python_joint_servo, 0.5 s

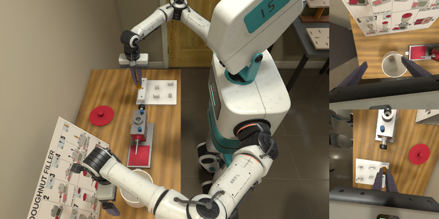R joints 110 50 -104 101 -78 89 -37, 463 -256 1013, 0 -1 -100, 100 -8 0, 11. L joints 120 46 -118 86 -70 86 -145, 510 299 1037, 0 0 -100, 0 -100 0, 128. Torso joints 381. Base. Camera 318 564 1864, 2 -60 -80, -100 3 -4
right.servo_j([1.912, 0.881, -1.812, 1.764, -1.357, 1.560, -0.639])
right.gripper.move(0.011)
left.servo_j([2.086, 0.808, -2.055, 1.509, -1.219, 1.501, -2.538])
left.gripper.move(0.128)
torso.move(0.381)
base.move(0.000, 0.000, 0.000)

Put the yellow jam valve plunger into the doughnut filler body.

right.servo_j([1.944, 0.565, -1.748, 1.676, -1.254, 1.567, -0.413])
right.gripper.move(0.000)
left.servo_j([2.088, 0.808, -2.054, 1.508, -1.218, 1.504, -2.540])
torso.move(0.380)
